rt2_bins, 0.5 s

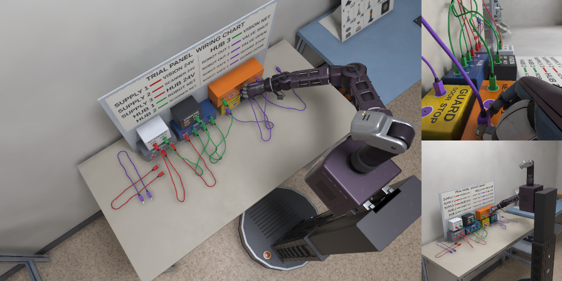R 592 -65 154, 72 20 -67, -7 97 21, 3, tips 16 29 104, 15 52 105, 6 38 53, -9 36 47, -18 35 43. Base. Camera 80 473 1322, 32 -22 -92, -58 -81 -1

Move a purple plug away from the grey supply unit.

0 115 124 144 128 128 128 202 125 120 129 127 135 128 128 127 134 128 125 132 128 128 131 128 128 128
